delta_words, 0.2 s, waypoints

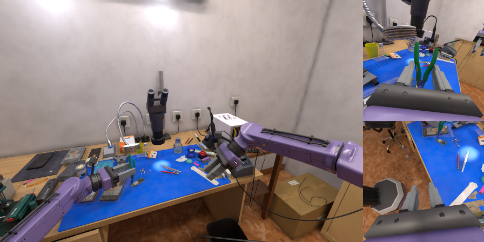R 106 382 471, -67 74 -6, -12 -3 99, 28. L -232 428 557, 75 6 66, 67 -5 -74, 46. Camera 520, 0 34 94, 100 0 0

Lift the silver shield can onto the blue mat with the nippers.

R right 0 L left 1 up 5 near 1 tipaway 0 close 10
